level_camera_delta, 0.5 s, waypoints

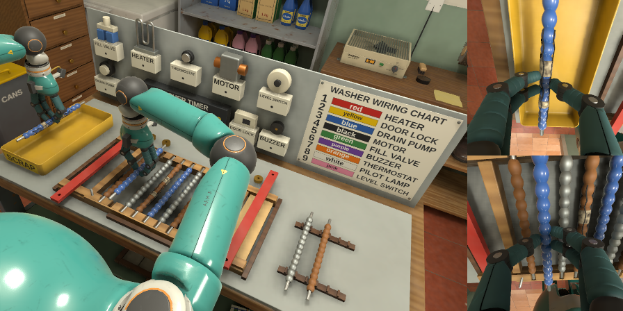R -190 638 684, 1 100 0, 91 -1 -41, 11, tips 0 -14 145, 12 15 146, -12 15 146. L -481 612 848, 1 100 0, 91 0 -40, 11, tips 0 14 145, 12 -14 146, -12 -14 146. Base. Camera 710, 7 64 77, 99 -11 0

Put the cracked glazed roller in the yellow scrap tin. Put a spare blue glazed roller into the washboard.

R498520500500500500489t500515493i500488495m500489495 L500526497500500500489t500488495i500511496m500510496 B500500500
